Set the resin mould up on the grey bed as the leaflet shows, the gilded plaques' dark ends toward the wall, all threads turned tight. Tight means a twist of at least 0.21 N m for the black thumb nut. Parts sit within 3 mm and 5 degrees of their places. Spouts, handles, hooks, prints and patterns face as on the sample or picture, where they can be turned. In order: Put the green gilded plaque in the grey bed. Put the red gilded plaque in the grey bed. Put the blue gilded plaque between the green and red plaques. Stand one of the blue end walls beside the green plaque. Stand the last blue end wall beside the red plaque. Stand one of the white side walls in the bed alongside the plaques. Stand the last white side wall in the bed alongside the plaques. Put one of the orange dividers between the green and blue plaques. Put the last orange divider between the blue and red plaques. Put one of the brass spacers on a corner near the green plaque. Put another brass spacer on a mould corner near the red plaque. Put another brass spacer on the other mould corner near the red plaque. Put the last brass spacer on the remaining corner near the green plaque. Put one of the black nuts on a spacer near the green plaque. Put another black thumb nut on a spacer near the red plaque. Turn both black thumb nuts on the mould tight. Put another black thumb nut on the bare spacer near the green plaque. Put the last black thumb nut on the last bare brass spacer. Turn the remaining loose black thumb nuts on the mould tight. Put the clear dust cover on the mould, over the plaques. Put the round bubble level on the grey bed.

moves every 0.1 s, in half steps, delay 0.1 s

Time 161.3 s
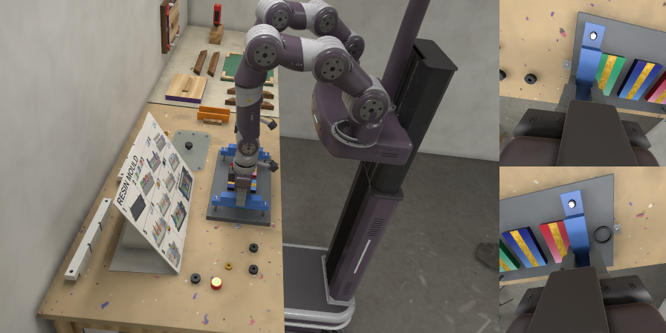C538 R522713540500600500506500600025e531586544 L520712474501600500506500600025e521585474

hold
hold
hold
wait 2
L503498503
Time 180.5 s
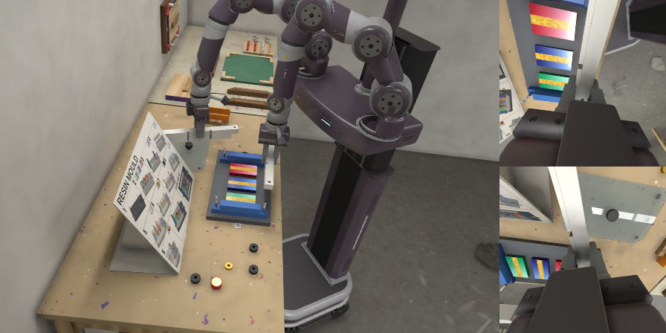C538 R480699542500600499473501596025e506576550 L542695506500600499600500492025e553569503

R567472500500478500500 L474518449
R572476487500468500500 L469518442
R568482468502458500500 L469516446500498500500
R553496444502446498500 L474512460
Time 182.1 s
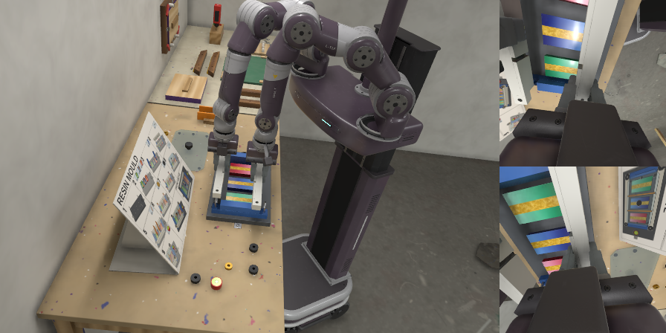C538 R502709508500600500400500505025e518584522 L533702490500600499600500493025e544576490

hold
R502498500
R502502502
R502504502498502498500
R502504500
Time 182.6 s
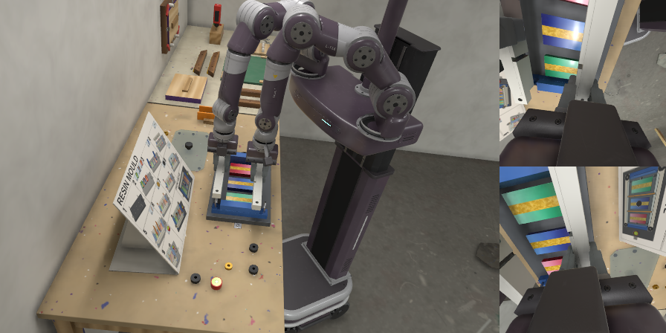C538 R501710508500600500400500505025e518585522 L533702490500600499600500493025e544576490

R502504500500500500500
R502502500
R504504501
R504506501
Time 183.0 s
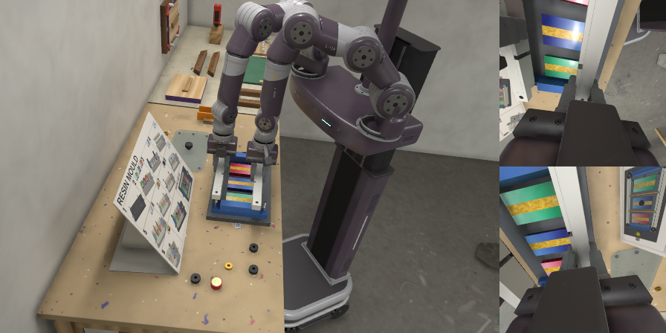C538 R501711508501600500400501506025e517586522 L533702490500600499600500493025e544576490

R502508500
R502508500
R502508500
R502508500
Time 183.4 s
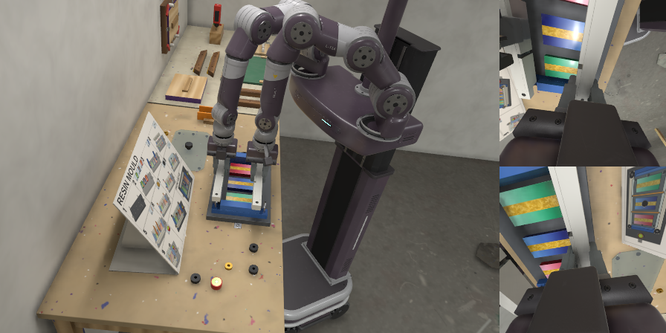C538 R501714508501600500400501506025e516588522 L533702490500600499600500493025e544576490

R502508500
R502506500
R502506500
R502504500
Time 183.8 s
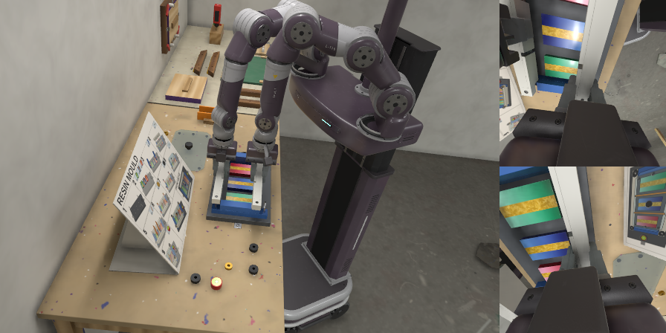C538 R501716508501600500400501506025e516591521 L533702490500600499600500493025e544576490

R502504500
R502504500
R502496500
hold
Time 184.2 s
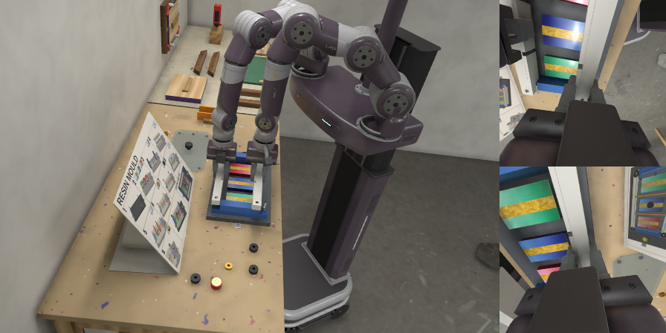C538 R501717508501600500400501506025e516592521 L533702490500600499600500493025e544576490

hold
hold
hold
hold
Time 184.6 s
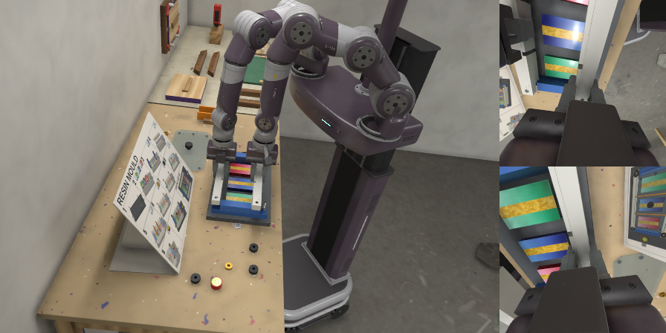C538 R501717508501600500400501506025e516592521 L533702490500600499600500493025e544576490

R500500502
R500502502
R504502501
R508502500
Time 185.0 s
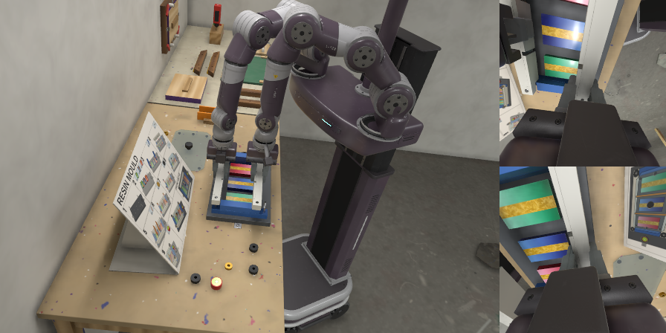C538 R501717508501600500400501506025e516592521 L533702490500600499600500493025e544576490

R508502500
hold
R500500500
R496500499
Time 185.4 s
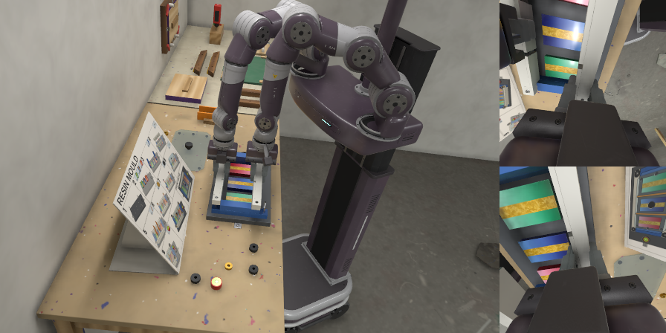C538 R502718508500600499400500506025e516592521 L533702490500600499600500493025e544576490

R498500500
R502500500
hold
hold
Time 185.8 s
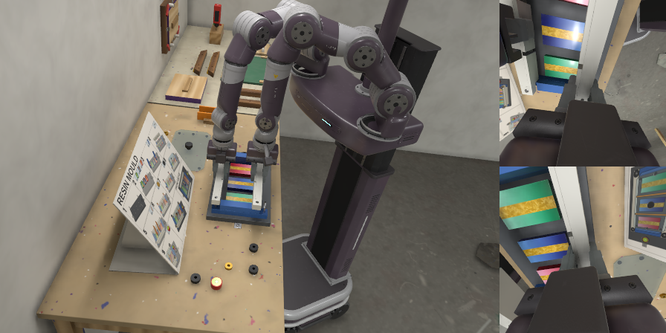C538 R501718508501600499400501506025e515592521 L533702490500600499600500493025e544576490

hold
R500498502
hold
R503500503
R510500502
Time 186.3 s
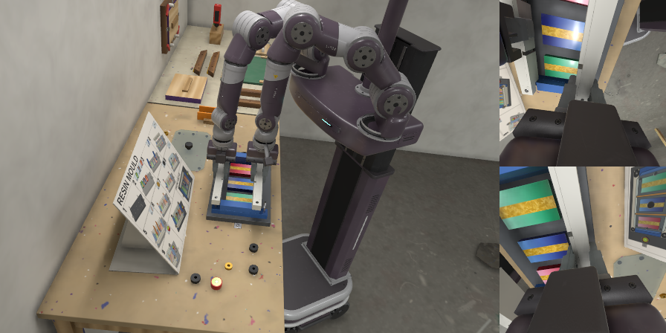C538 R501718508501600499400501506025e515592521 L533702490500600499600500493025e544576490

R512500501
R508498500504500499500
R502498498
R496498499
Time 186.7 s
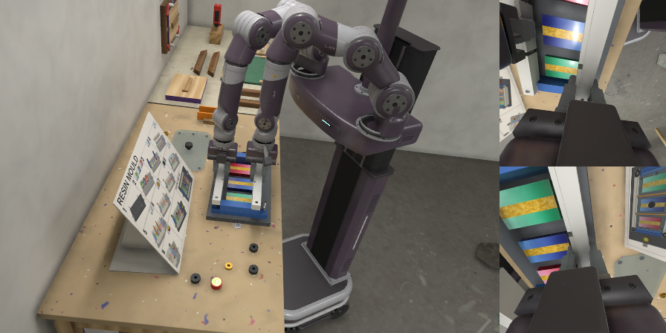C538 R502718508500600499400500506025e516592521 L533702490500600499600499493025e544576490

R498500502
R502500500
R504500501
hold
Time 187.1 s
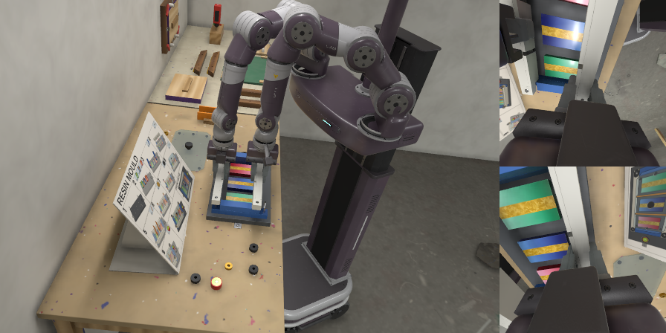C538 R501718508500600499400500506025e516592521 L533702490500600499600500493025e544576490

hold
R500500502
R498500502
R504500501
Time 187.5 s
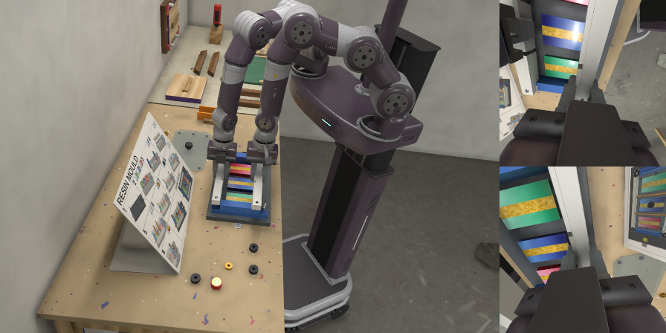C538 R501718508501600499400501506025e516592521 L533702490500600499600500493025e544576490

R512500501
hold
hold
R502498500
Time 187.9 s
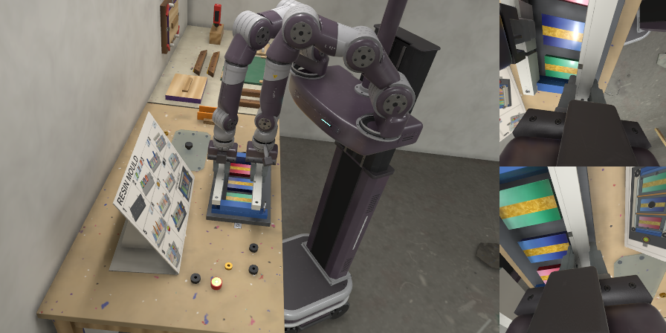C538 R502718508500600499400500506025e516592521 L533702490501600499600499493025e544576490

R496498501
R498500502
R504500501
hold
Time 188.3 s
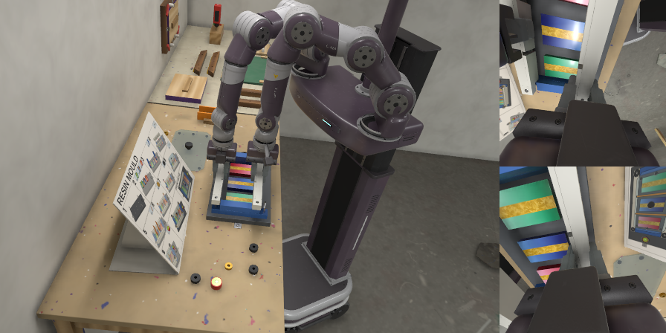C538 R501718508501600499400501506025e515592521 L533702490500600499600500493025e544576490

hold
hold
R499500504
R497500503
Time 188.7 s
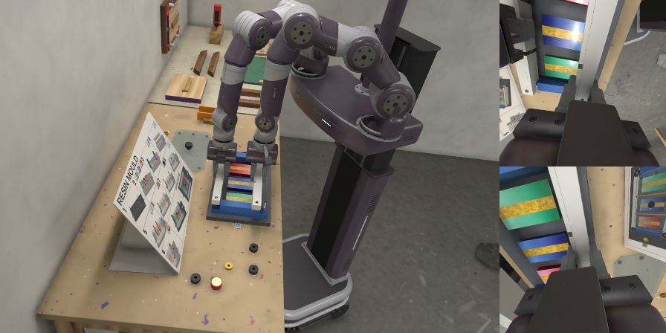C538 R501718508500600499400501506025e516592521 L533702490500600499600500493025e544576490

R505498503504500499500
R512498501
R513500499
R511500498
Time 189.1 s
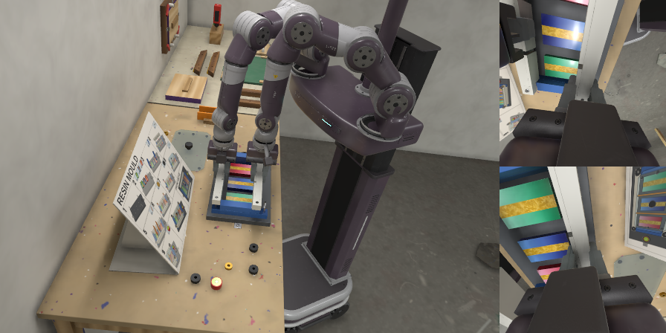C538 R502718508500600500400500506025e516592521 L533702490500600499600500493025e544576490

R502500498
R494500501
R496500501502500498500
R504500501
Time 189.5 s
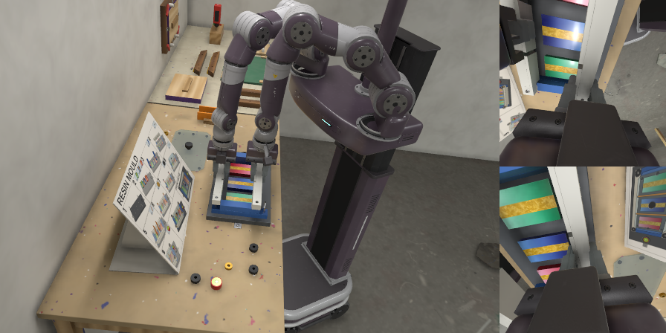C538 R501718508501600500400501506025e516592521 L533702490500600499600500493025e544576490

hold
hold
hold
R504498501
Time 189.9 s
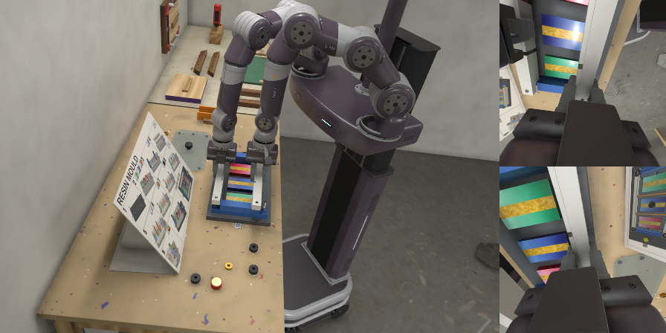C538 R501718508501600500400501506025e516592521 L533702490500600499600500493025e544576490

R504492501
R504486501
R502480500
R502478500
